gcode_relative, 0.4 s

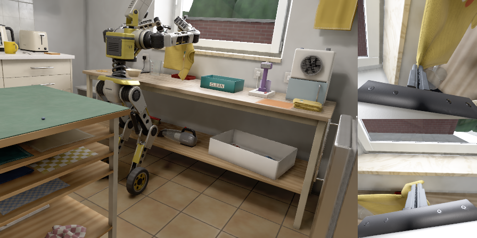R 655 -97 1184, 91 2 -42, 12 -97 22, 3. L 655 138 1119, 73 1 -69, -69 -1 -73, 2. Base. Camera -1413 -1326 1121, 82 50 -28, 54 -84 8

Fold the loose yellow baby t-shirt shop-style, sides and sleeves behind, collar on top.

T1 G91 G1 X3.9 Y-0.9 Z8.6 A0.1 B-0.8 C0.0 S0.9
T2 G91 G1 X4.0 Y-1.7 Z8.7 A-0.2 B-1.0 C0.0 S0.2
